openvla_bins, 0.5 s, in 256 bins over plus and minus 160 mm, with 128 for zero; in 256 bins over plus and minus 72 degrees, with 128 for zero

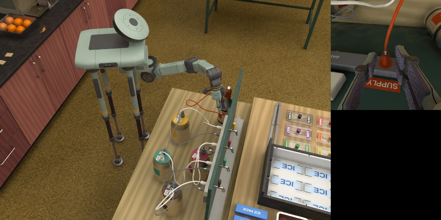R 335 -10 1967, 25 80 54, 32 -60 74, 34. Base. Camera 1822, -4 -67 -75

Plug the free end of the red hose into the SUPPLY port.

119 111 119 128 128 128 71 128 128 128
